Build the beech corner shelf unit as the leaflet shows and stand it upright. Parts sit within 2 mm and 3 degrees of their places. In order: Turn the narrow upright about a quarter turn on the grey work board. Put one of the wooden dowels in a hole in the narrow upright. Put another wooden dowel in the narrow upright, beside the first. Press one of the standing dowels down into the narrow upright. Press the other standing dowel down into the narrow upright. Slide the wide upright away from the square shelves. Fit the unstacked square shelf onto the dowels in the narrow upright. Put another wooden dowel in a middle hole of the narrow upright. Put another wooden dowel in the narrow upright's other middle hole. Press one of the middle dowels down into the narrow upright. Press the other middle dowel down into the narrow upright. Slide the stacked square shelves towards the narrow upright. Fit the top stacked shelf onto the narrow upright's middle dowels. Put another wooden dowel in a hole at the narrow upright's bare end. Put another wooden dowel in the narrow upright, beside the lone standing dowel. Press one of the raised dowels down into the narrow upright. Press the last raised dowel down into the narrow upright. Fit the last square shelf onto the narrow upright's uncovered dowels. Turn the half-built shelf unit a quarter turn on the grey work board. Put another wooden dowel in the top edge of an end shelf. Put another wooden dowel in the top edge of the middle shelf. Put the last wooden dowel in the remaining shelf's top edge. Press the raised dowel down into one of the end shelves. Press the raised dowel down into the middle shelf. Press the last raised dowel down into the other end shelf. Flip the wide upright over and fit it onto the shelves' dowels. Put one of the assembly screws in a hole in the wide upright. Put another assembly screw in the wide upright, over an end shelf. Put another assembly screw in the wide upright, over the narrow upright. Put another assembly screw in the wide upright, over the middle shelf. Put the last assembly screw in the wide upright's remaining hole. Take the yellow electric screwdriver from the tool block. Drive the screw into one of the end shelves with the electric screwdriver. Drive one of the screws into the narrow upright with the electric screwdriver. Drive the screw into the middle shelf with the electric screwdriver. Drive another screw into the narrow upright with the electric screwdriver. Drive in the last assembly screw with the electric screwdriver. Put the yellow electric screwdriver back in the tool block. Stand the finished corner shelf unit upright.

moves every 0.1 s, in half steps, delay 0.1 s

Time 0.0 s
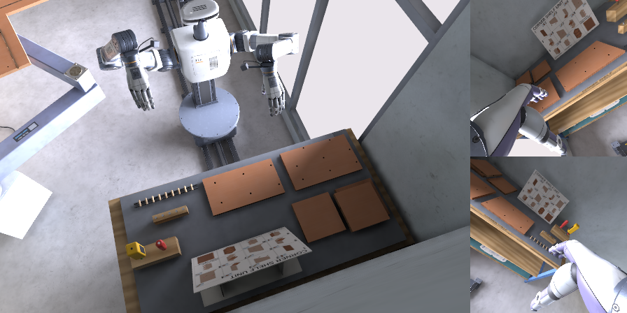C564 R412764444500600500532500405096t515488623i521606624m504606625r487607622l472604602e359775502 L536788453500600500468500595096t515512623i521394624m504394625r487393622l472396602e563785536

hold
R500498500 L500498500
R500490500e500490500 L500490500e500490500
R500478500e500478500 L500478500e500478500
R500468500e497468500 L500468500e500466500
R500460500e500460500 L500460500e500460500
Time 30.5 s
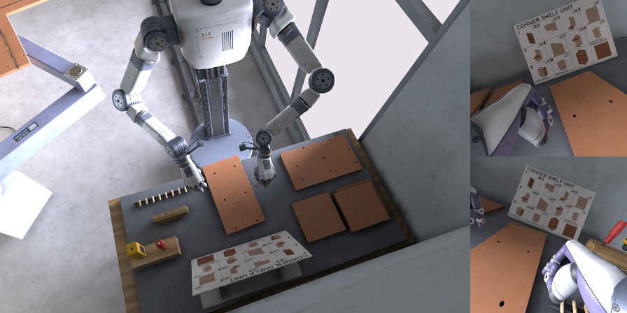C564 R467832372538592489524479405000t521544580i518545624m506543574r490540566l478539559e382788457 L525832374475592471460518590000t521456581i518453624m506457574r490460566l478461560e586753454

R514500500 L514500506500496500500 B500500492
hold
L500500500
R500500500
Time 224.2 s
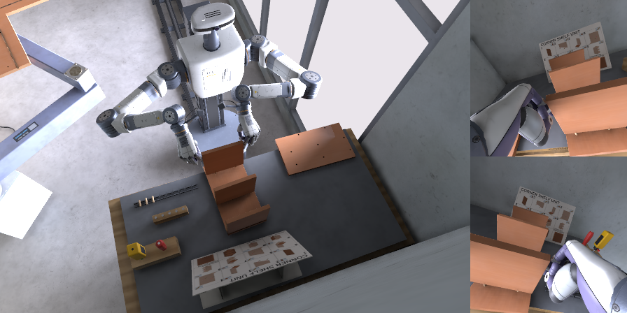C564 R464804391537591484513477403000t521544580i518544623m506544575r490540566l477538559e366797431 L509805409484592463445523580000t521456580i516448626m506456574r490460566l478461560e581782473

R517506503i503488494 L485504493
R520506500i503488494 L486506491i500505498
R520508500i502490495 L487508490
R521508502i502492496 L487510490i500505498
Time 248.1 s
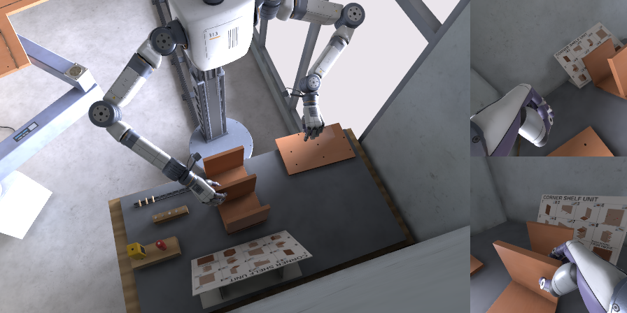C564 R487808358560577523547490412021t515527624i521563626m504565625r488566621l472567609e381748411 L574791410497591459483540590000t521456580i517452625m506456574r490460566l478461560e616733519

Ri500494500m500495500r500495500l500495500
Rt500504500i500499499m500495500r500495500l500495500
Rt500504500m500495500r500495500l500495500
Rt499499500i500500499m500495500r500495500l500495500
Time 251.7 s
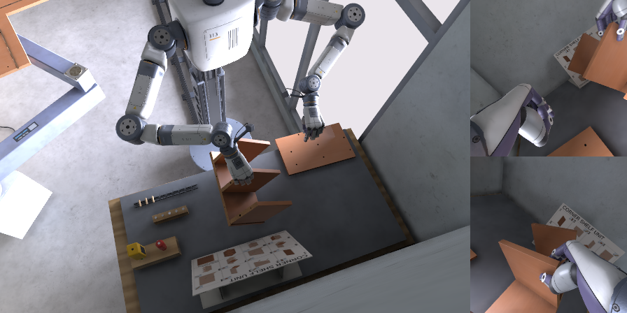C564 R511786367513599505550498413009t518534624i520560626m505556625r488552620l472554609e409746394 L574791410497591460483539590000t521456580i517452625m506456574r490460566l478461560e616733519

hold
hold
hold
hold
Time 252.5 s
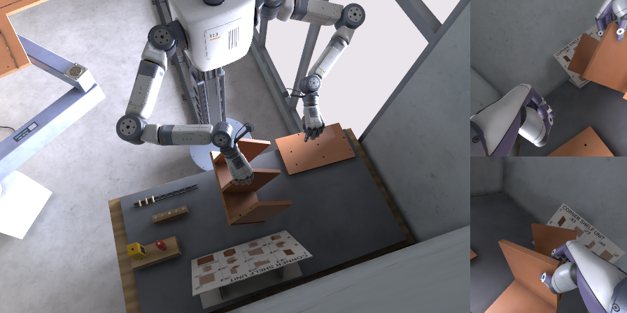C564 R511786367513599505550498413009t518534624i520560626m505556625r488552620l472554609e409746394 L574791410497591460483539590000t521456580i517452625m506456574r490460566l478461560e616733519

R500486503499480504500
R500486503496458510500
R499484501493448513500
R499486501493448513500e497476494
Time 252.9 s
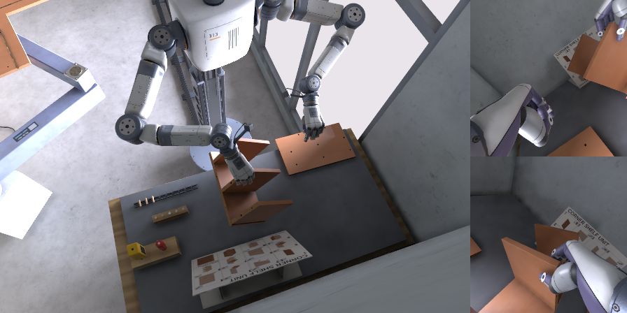C564 R511786367507600504566499425009t520534624i520560626m505555625r488550619l472554609e409744394 L574791410497591460483539590000t521456580i517452625m506456574r490460566l478461560e616733519

R499486501493450513500e502476493
R500486500490450513500e502478493
R501484501489448511500e504482493
R503484500487448510500e507484493
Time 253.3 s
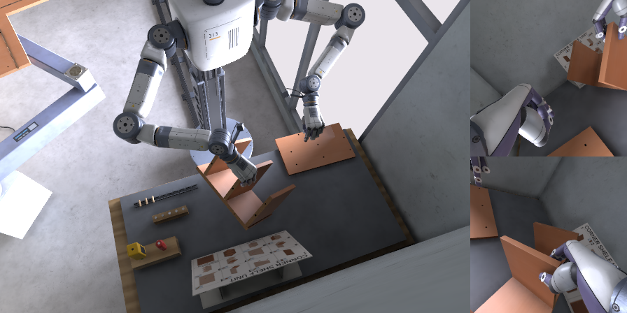C564 R511786366498600498588501453009t519534624i520560626m505556625r488551620l472554609e409741393 L574791410497591460483539590000t521456580i517452625m506456574r490460566l478461560e616733519

R501486499486450508500e506484494
R501488499484450510500e509488494
R501486496483448508500e509488494
R503486492482448507500e511492495
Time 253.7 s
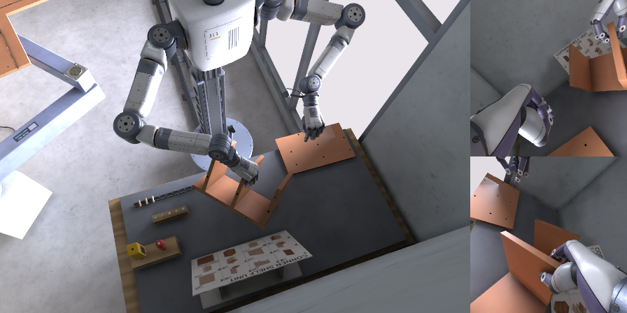C564 R511786364494599487599504488009t520534624i520560626m505556625r488551620l472554609e411739392 L574791410497591460483539590000t521456580i517452625m506456574r490460566l478461560e616733519

R503486486482450504500e511492495
R505486482482450504500e514494495
R505486479482450501500e513496496
R505488479482450501500e516498496
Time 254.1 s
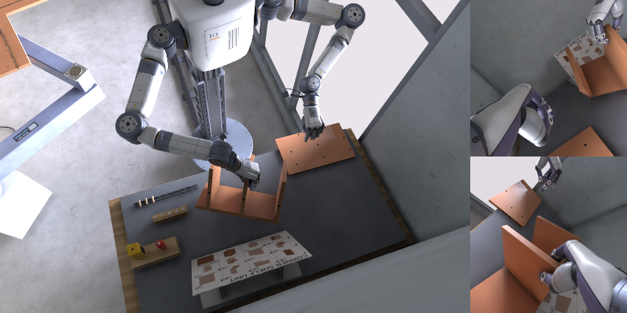C564 R513786360499596473597507523008t521535623i520560626m505556625r488550620l472554609e413739391 L574791410497591460483539590000t521456580i517452625m506456574r490460566l478461560e616733519

R505490476487448501500e527498493
R503492477493448504500e537500492
R502500482496454504500e535502493
R499512493497466503500e527506496
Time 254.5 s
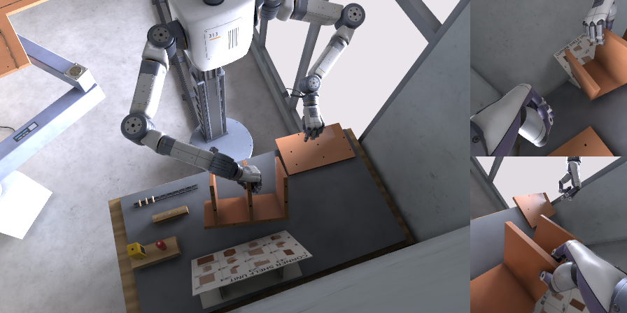C564 R514786354510594468582510556008t522536623i520561626m505556625r488550619l472554609e420740390 L574791410497591460483539590000t521456580i517452625m506456574r490460566l478461560e616733519

R494518508497482503500e507508502
R488516522e487508504
R480506539e467504507
R472496552e456500509
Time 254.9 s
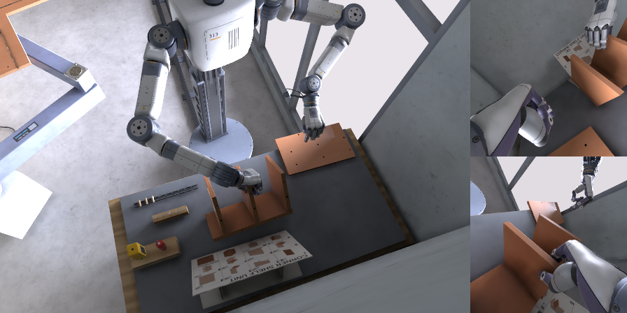C564 R513791355513594468575512565008t522536623i520561626m505556625r488550619l472554609e419742391 L574791410497591460483539590000t521456580i517452625m506456574r490460566l478461560e616733519

R465500559497500500500e447498512
R464502560496500499500e442498515
R464510563494500497500e440502519
R465516565490502496500e439502523
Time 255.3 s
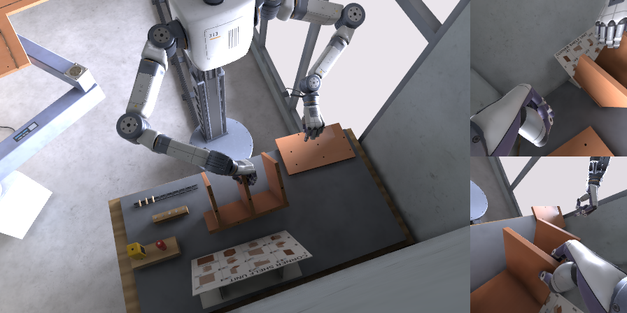C564 R507792366515593465575513565007t522536623i520561626m505556625r488550619l472554609e407742394 L574791410497591459483540590000t521456580i517452625m506456574r490460566l478461560e616733519

R462522567485502493500e433502529
R459528564480502491500t501541475e432504533
R458532560479500490500e436506534
R461536555479500490500e443508536
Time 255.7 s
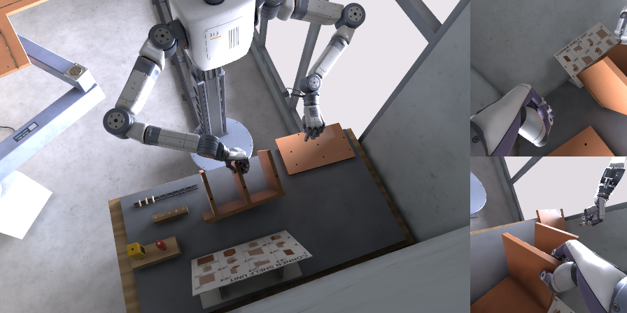C564 R501796379521586453576516563007t522537623i520562626m505557625r488551620l472554609e394743400 L575791411497591459483540590000t521456580i517452625m506456574r490460566l478461560e616733519

R467538549480502491500e451510533
R472536543480502491500
R475536538483502491500
R475534532486502494500
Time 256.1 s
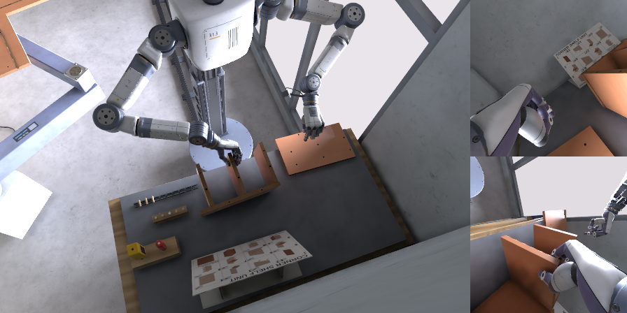C564 R496802388528576441577519560007t522537623i520562626m505557625r488552620l472554609e385745406 L574791411497591459483540590000t521456580i517452625m506456574r490460566l478461560e616733519

R476532526489502494500
R480528519490502496500
R484524518490500496500
R488520517493500496500
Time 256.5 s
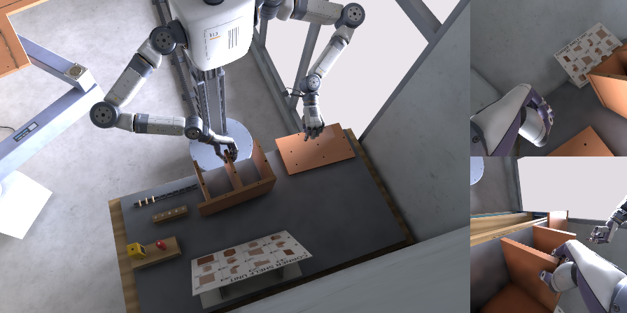C564 R493807393531568434578521558007t522537623i520562626m505557625r488552620l472554609e381749411 L574791410497591459483540590000t521456580i517452625m506456574r490460566l478461560e616733519

R490514510497502497500t500540476r501495498
R491510506500502500500
hold
hold
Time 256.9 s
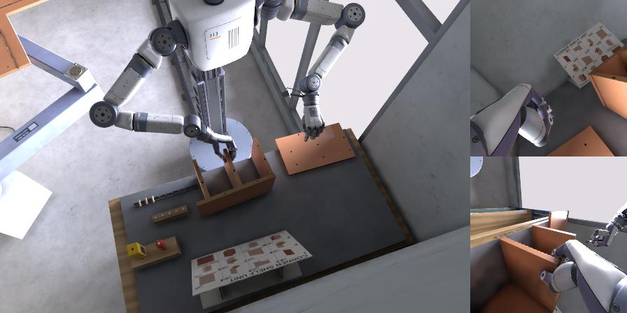C564 R493808394533565431579522558007t522537623i520561626m505557625r488552620l472554609e380750413 L574791410497591459483540590000t521456580i517452625m506456574r490460566l478461560e616733519

hold
R494514503504502501500t499526488i500481493m500492497r500497499
Rt500505498i500497499m500498499r500499500
Rt500499500i500502500m500502500r500502500l500502500
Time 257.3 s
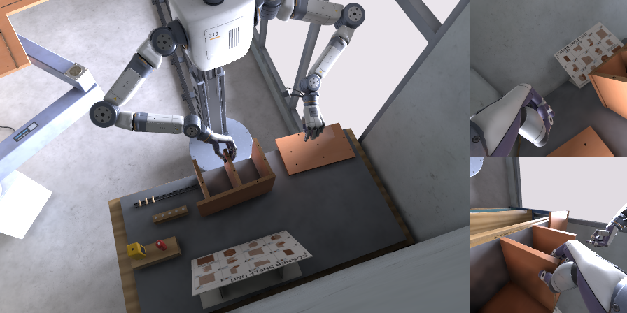C564 R493808394533565431579521558008t522536623i520561626m505557625r488552620l472554609e380750413 L574791411497591459483540590000t521456580i517452625m506456574r490460566l478461560e616733519

Rt500497500i500504500m500504500r500504500l500504500
Rt499493500i500507499m500508500r500512501l500510500
Rt496484501i500513499m500514500r500518501l500516500
Rt495487501i501512499m499514500r500513500
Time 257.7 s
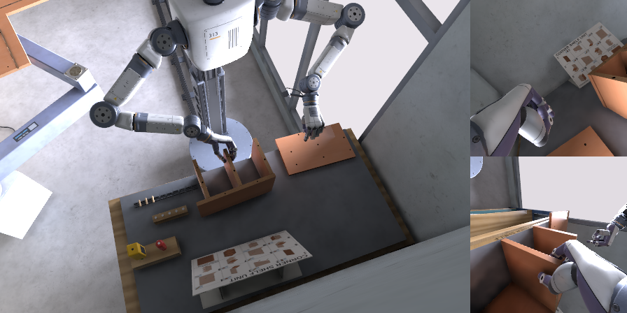C564 R492809395532566432579521558019t521531623i520567626m505563625r488560621l472561609e380750413 L574791410497591459483540590000t521456580i517452625m506456574r490460566l478461560e616733519

Rt495492501i501505500m499508500r500510500l500510500
Ri501499500m499502500l501506500
Rt498500500
R497492503i500498500
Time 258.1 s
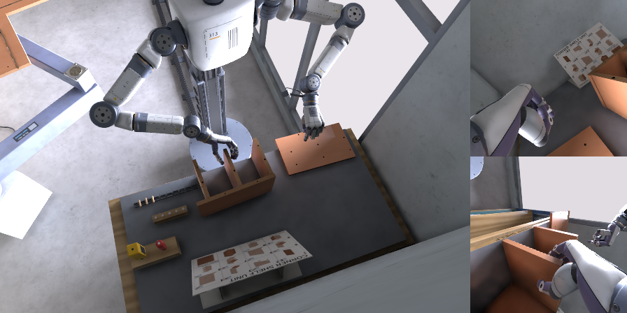C564 R492810395532566432579521558039t516520624i521575626m504574625r488573621l472574609e380750413 L574791411497591459483540590000t521456580i517452625m506456574r490460566l478461560e616733519

R494472511
R490452518
R488444520
R477440508
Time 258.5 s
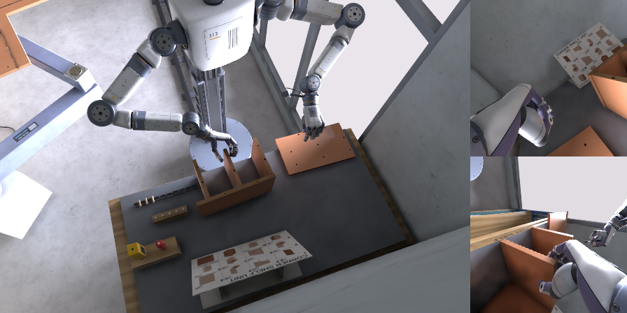C564 R490803397532566432579521558038t515521624i521573626m504573625r488573621l473575609e377746413 L574791410497591459483540590000t521456580i517452625m506456574r490460566l478461560e616733519

R449440482
R428444464
R427456456
R444470465
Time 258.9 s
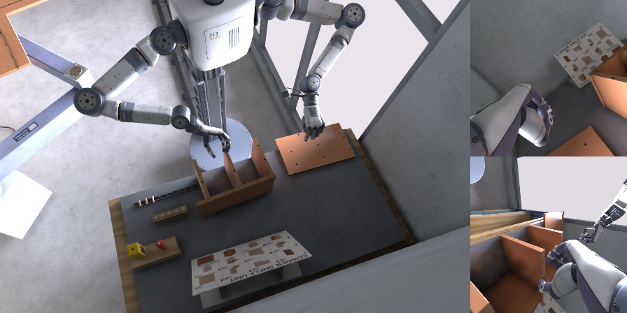C564 R479791393532566432579521558038t515521624i521573626m504573625r488573621l473575609e366731420 L574791410497591459483540590000t521456580i517452625m506456574r490460566l478461560e616733519

R473488481
hold
R503502497500500500500
R501500499
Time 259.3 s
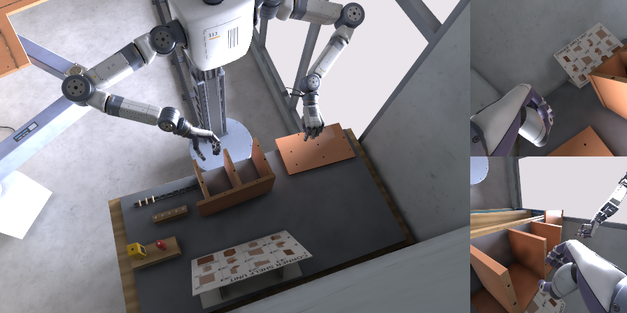C564 R474788390532566432579521558038t515521624i521573626m504573625r488573621l473575609e364728422 L574791411497591459483540590000t521456580i517452625m506456574r490460566l478461560e616733519

hold
hold
hold
R503502500 L503500500 B499500500
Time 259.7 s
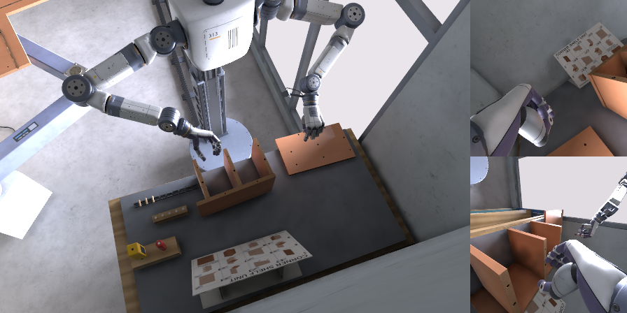C564 R474788389532566432579521558038t515521624i521573626m504573625r488573621l473575609e364728422 L574791410498591459483540590000t521456580i517452625m506456574r490460566l478461560e616733519

R504502496 L506500497500498500500 B498500498
R507500493500498500500 L507500496 B496501497
R510498490 L507500496500498500500 B495501495
R516500488500498500500 L513500496500498500500 B493501494
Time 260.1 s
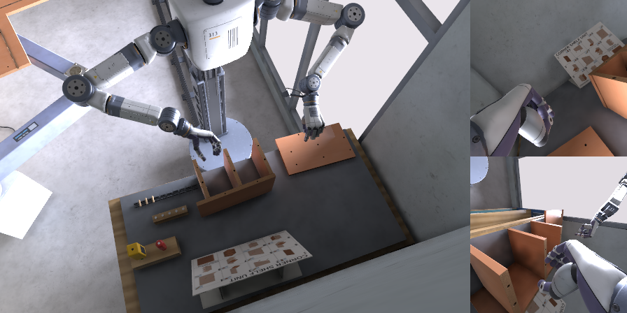C564 R474788389532566432579521558038t515521624i521573626m504573625r488573621l473575609e364729423 L574791410498591459483540590000t521456580i517452625m506456574r490460566l478461560e616733519

R517500483500496500500 L516500496500496500500 B492501493
R520500481 L520500495 B490501492
R523500478500496500500 L521500493500496500500 B489501491
R526500478500496500500 L523498492500496500500 B488502489
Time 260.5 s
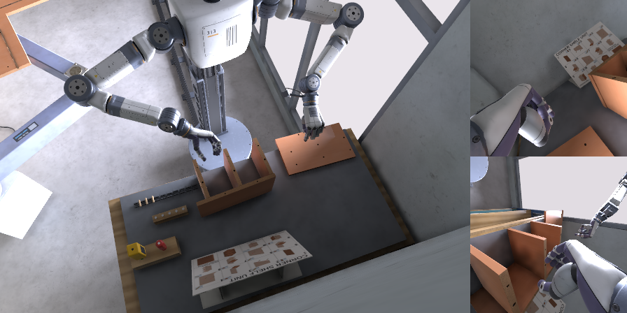C564 R474789389532566432579521558038t515521624i521573626m504573625r488573621l473575609e364732425 L574791410498591460483540590000t521456580i517452625m506456574r490460566l478461560e614733520

R529498475500496500500 L526500492500496500500 B487502488
R533498474500496500500 L530500491500494500500 B486502487
R534500472500494500500 L530500488500494500500 B485502487
R533500471500494500500 L530498488500494500500 B484501487
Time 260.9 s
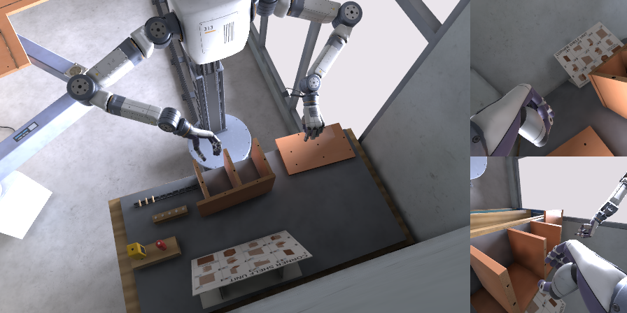C564 R475788389532566432579521558038t515521624i521573626m504573625r488573621l473575609e365736429 L574791410498591460483539590000t521456580i517452625m506456574r490460566l478461560e613733520

R536500468500494500500 L531500489500494500500 B483501486
R536500468500494500500 L534500489500494500500 B483502485
R539498471499494499500e534510469 L536500491500494500500 B483501485
R542498468497494500500e536506468 L537500489500494500500 B483501485
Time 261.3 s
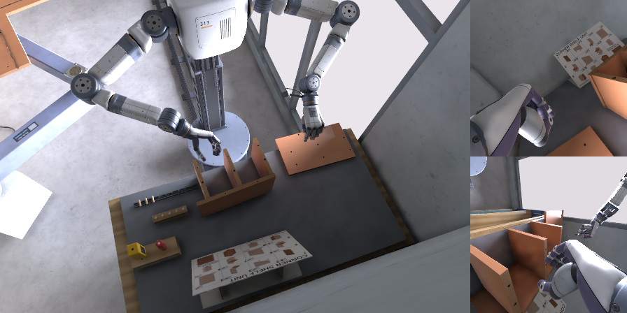C564 R474788389532566432579521558038t515521624i521573626m504573625r488573621l473575609e365739434 L574791410497592460483539590000t521456580i517452625m506456574r490460566l478461560e610732521

R540502467500494500500 L536500488500494500500 B483501485
R537502469500496500500 L536500491499494499500 B484500486
R537500469500496500500 L536500491499494499500 B484500486
R536500471500494500500 L533500491500496500500e500492497 B484501486
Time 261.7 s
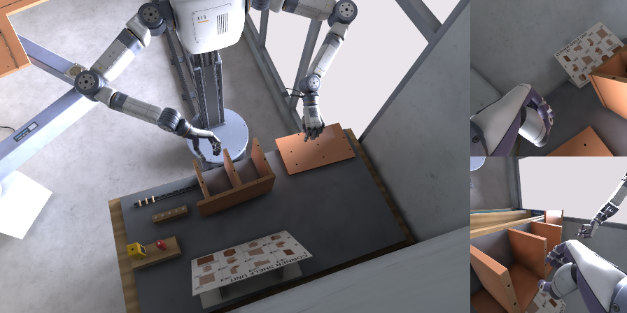C564 R474789389532566432579521557038t515521624i521573626m504573625r488573621l473575609e367741438 L574791410498591459483540590000t521456580i517452625m506456574r490460566l478461560e608732522

R537500472500494500500 L533500491500496500500e501488499 B485500486
R537498475500496500500 L534500492500494500500 B486500487
R533498476500496500500 L528500492 B487500489
R529500478500496500500 L527500491500496500500 B487499490
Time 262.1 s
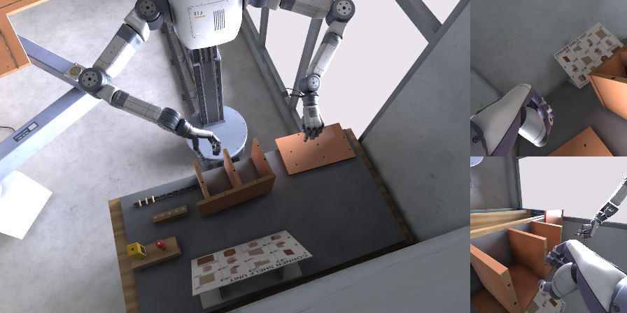C564 R474788389532566432579521557038t515521624i521573626m504573625r488573621l473575609e369743443 L574791410498591460483540590000t521456580i517452625m506456574r490460566l478461560e605730523

R526500481500496500500 L524500493500496500500 B489499491
R522500482 L520500495500496500500 B490500491
R520500486500498500500 L518500496500496500500 B492500492
R519500488500498500500 L517500495 B493500494
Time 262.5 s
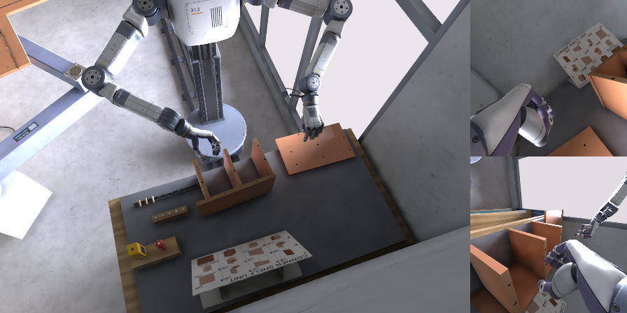C564 R473788389532566432579521557038t515521624i521573626m504573625r488573621l473575609e370744446 L573791410497591460484540590000t521456580i517452625m506456574r490460566l478461560e603730523

R514500489500498500500 L513500496 B495500496
R509502492 L509500497 B497499497
R504502496 B498499498
hold
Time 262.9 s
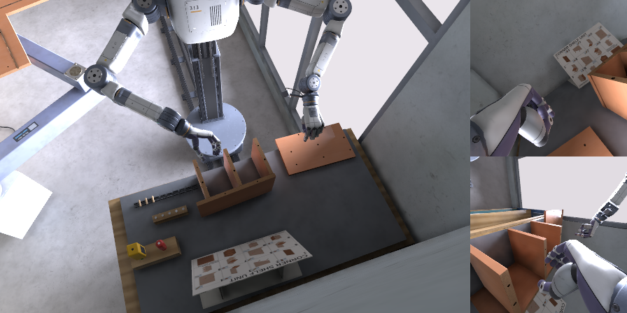C564 R474788389532566432579521557038t515521624i521573626m504573625r488573621l473575609e371745447 L574791410497591460484539590000t521456580i517452625m506456574r490460566l478461560e603730523

R500500500 L500500500500498500500
hold
hold
hold
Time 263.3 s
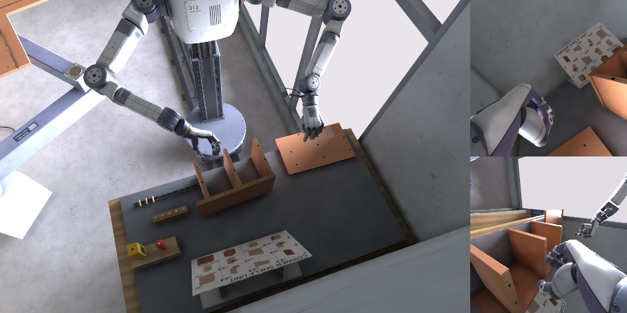C564 R474788389532566432579521557038t515521624i521573626m504573625r488573621l473575609e371745448 L574791410498591460483539590000t521456580i517452625m506456574r490460566l478461560e603730524

hold
hold
hold
Re499504499 Le501502501
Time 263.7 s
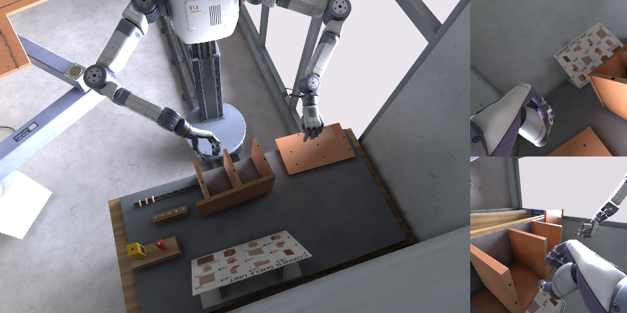C564 R473788389532566432579521557038t515521624i521573626m504573625r488573621l473575609e371745448 L573791410498591460483539590000t521456580i517452625m506456574r490460566l478461560e603730524

hold
R500498500e499510499 L500498500e503508503
Re499512499 Le501510504
Re499514499 Le501512504
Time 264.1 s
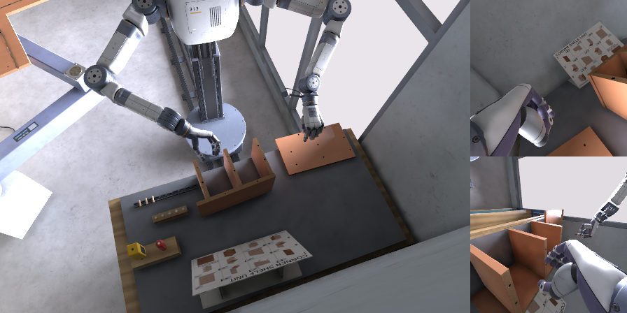C564 R474788389532566432579521557038t515521624i521573626m504573625r488573621l473575609e371747447 L573791410498591460483539590000t521456580i517452625m506456574r490460566l478461560e603731524

Re499514496 Le503512503
Re499518496 Le503514503
Re499520496 Le503516506
Re499518496 L501498499e503516506
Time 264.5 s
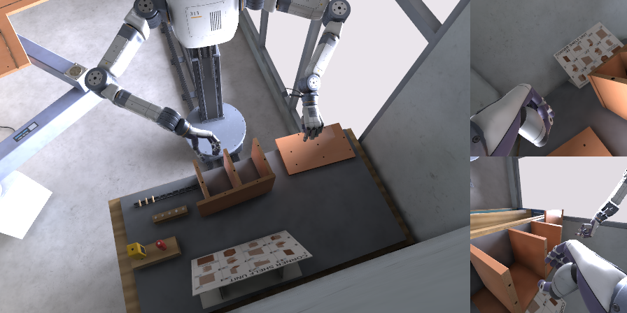C564 R474788389532566432579521557038t515521624i521573626m504573625r488573621l473575609e370750447 L573791410498591460483539590000t521456580i517452625m506456574r490460566l478461560e603734525

Re499522496 Le503520506
Re500524497 Le503522506
Re500522497 Le503522506
Re501522496 Le501520504
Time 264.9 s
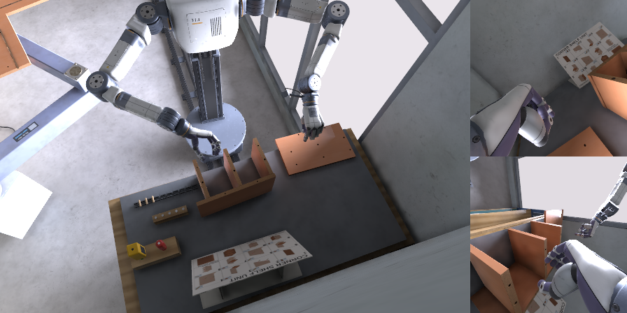C564 R474788389532566432579521557038t515521624i521573626m504573625r488573621l473575609e370755446 L574791410498591460483539590000t521456580i517452625m506456574r490460566l478461560e604739526

Re500524494 Le501522504
Re500524494 Le501524504
Re501526496 L500498500e501528504
Re501524496 Le501524504
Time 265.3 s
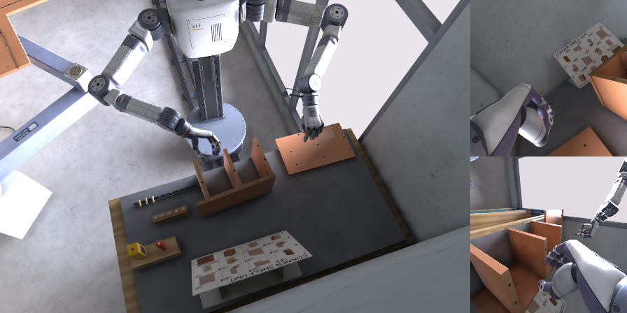C564 R474788389532566432579521557038t515521624i521573626m504573625r488573621l473575609e370760445 L574791410498591460483540590000t521456580i517452625m506456574r490460566l478461560e604744527

Re503524494 Le501524504
Re503526494 Le501528504
Re503526494 Le500530503
Re506526494 Le500530503
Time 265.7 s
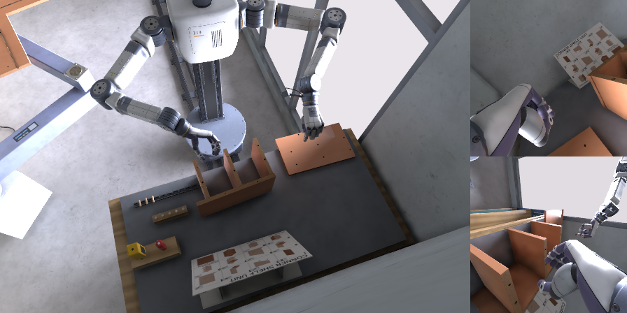C564 R474788390532566432579521557038t515521624i521573626m504573625r488573621l473575609e371765444 L574791410498591460483539590000t521456580i517452625m506456574r490460566l478461560e604749528

Re504524496 Le500526503
Re504520496 L500500500e499524501
Re504522496 Le499526501
Re506524494 Le499528501
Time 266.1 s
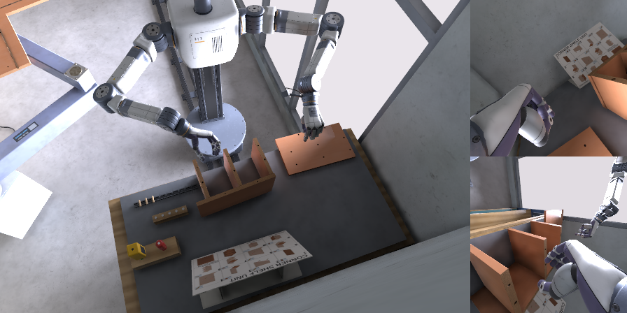C564 R474788390532566432579521557038t515521624i521573626m504573625r488573621l473575609e372770443 L574791410498591460483539590000t521456580i517452625m506456574r490460566l478461560e604755528

Re506526494 Le499530501
Re507526496 Le497532500
R500500500e507524496 L500500500e499528499
Re506518497 Le499524499
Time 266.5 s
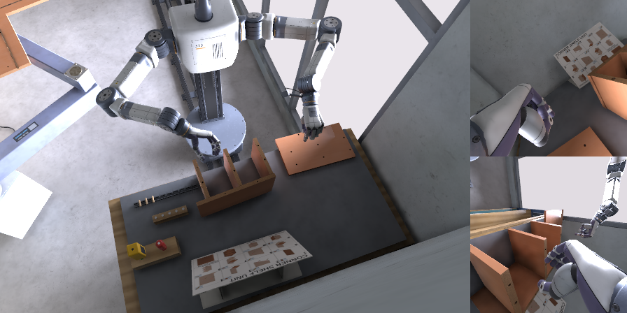C564 R474788389532566432579521557038t515521624i521573626m504573625r488573621l473575609e373775442 L573791410497591460483539590000t521456580i517452625m506456574r490460566l478461560e604761528

Re506514497 Le499518499
Re506514497 Le499516501
Re504512499 Le499514499
R500502500e503510497 Le499512499
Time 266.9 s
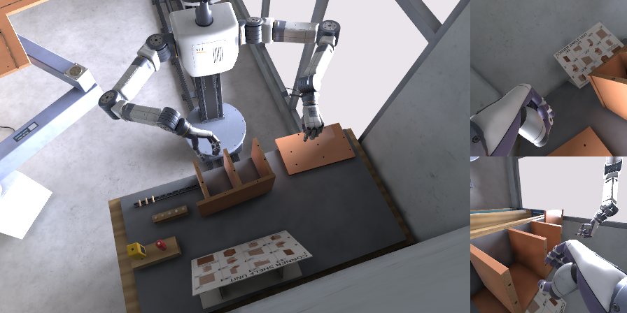C564 R474788389532566432579521557038t515521624i521573626m504573625r488573621l473575609e374778441 L574791410498591460483539590000t521456580i517452625m506456574r490460566l478461560e604765528

Re501506499
R500504500 L500504500
hold
hold
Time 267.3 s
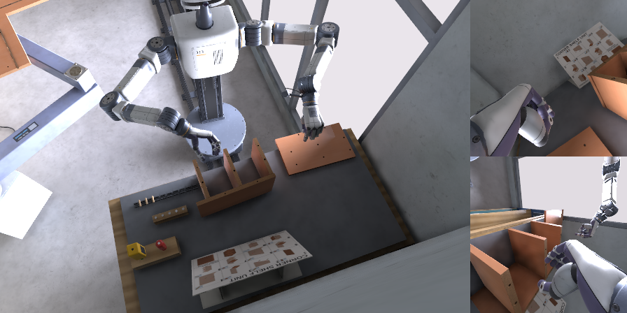C564 R474788389532566432579521557038t515521624i521573626m504573625r488573621l473575609e374779441 L574791410497591460483539590000t521456580i517452625m506456574r490460566l478461560e603766528

hold
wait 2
R500500500t500496501i500505501m500496498r500499500 L500500500
Rt499487502i498515502m500483488r500489495l501494499
Rt500476501i496526500m501471467r501470476l504478490
